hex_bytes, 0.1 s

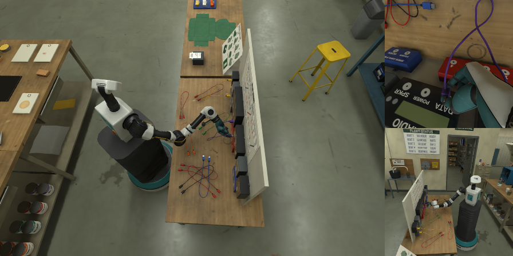R 198 1366 655, 75 0 -66, -2 100 -3, 4, tips 15 32 124, 17 59 126, 6 45 62, -10 44 55, -22 43 50. Base. Camera 1562, -4 88 47, 100 5 0

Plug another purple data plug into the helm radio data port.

7F780080A8107FA832FFF800800800800800800800800800800800800800800800800800800
